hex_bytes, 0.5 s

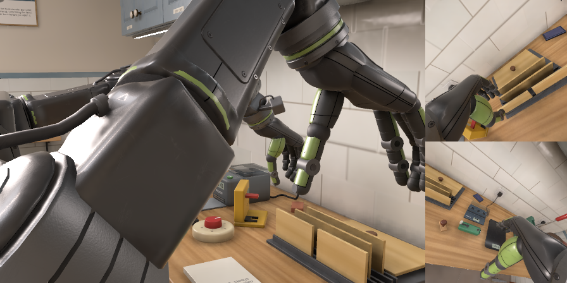R 145 110 408, 0 100 0, 98 0 22, 96, tips 15 -12 123, 21 106 124, 4 106 125, -13 107 122, -28 104 102. L 156 232 873, -1 100 1, -90 0 -44, 35, tips 15 -23 124, 21 -72 126, 4 -74 125, -12 -73 122, -28 -76 109. Base. Camera 406, 0 17 99, 100 1 0

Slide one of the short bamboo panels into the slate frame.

7AB7C682B8047FC8230008008008008008008008008008008008008008008008008677BD8548008008009FA8018448008007E1803800800800800800800800800800800800800
